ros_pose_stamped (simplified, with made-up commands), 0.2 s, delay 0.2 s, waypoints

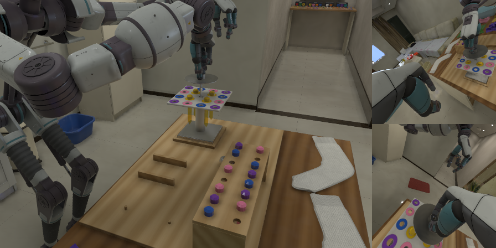R 704 168 264, 0 0 -100, -7 100 0, 7, tips 21 41 153, 23 82 154, 9 55 79. L 672 483 346, 1 0 -100, -91 42 -1, 17, tips 22 -32 153, 23 -85 155, 9 -54 93. Base. Camera 1095 -751 571, -39 80 -45, 90 44 -1
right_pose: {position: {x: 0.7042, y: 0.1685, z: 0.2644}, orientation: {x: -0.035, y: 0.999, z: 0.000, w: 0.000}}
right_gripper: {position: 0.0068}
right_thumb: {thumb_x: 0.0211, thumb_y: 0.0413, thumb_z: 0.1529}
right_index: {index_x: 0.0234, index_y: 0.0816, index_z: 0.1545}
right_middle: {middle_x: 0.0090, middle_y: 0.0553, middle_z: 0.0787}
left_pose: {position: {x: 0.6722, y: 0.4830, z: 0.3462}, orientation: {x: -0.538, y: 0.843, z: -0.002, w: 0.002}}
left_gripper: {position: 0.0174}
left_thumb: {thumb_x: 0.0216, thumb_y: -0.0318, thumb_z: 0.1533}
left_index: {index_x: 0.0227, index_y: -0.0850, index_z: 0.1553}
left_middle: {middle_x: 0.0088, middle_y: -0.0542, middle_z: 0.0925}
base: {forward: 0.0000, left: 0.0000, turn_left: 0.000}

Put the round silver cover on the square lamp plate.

right_pose: {position: {x: 0.7049, y: 0.1673, z: 0.2542}, orientation: {x: -0.034, y: 0.999, z: 0.000, w: 0.002}}
right_gripper: {position: 0.0000}
right_thumb: {thumb_x: 0.0232, thumb_y: 0.0600, thumb_z: 0.1471}
right_index: {index_x: 0.0256, index_y: 0.0639, index_z: 0.1490}
right_middle: {middle_x: 0.0091, middle_y: 0.0554, middle_z: 0.0787}
left_pose: {position: {x: 0.6725, y: 0.4825, z: 0.3467}, orientation: {x: -0.537, y: 0.844, z: 0.000, w: 0.005}}
left_gripper: {position: 0.0168}
left_thumb: {thumb_x: 0.0217, thumb_y: -0.0319, thumb_z: 0.1533}
left_index: {index_x: 0.0227, index_y: -0.0849, index_z: 0.1552}
left_middle: {middle_x: 0.0088, middle_y: -0.0543, middle_z: 0.0927}
base: {forward: 0.0004, left: 0.0002, turn_left: 0.000}
